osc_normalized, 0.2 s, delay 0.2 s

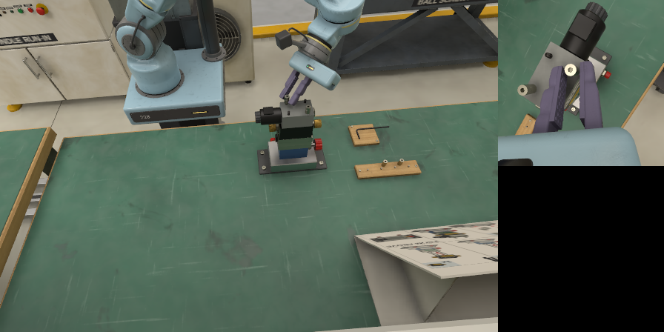R 397 376 212, 46 -57 -68, -77 -64 1, 15. Base. Camera 873 287 654, -56 -1 -83, 6 100 -5

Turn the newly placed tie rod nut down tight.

[0.018, -0.017, 0.019, 0.178, 0.290, 0.309, 0.58, 0.000, 0.000, 0.000]
